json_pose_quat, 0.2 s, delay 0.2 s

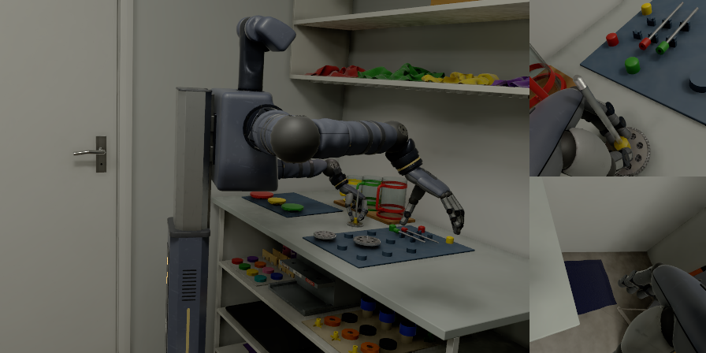R 398 -441 241, 0 0 -100, 87 -50 0, 96, tips 15 -12 123, 21 106 124, 4 106 125, -13 107 122, -28 104 102. L 566 385 27, -9 -32 -94, -96 27 0, 8, tips 16 -36 124, 24 -58 125, 5 -59 125, -10 -43 56, -22 -42 51. Base. Camera -263 -1557 565, 23 96 -19, 97 -22 5
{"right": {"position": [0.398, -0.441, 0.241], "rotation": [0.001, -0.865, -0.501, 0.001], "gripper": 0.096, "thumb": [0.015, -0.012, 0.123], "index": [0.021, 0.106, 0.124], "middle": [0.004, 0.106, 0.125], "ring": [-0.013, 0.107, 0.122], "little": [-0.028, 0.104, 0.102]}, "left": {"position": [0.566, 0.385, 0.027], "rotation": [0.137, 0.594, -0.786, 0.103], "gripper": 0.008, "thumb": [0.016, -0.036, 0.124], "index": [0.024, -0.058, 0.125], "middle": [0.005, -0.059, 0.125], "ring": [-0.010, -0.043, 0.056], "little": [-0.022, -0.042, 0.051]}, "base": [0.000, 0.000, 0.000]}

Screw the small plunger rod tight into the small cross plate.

{"right": {"position": [0.399, -0.440, 0.240], "rotation": [0.001, -0.865, -0.501, 0.002]}, "left": {"position": [0.567, 0.385, 0.025], "rotation": [0.160, 0.377, -0.910, 0.067], "gripper": 0.000, "thumb": [0.016, -0.054, 0.117], "index": [0.022, -0.052, 0.123], "middle": [0.005, -0.049, 0.121], "ring": [-0.010, -0.044, 0.055], "little": [-0.021, -0.042, 0.051]}}
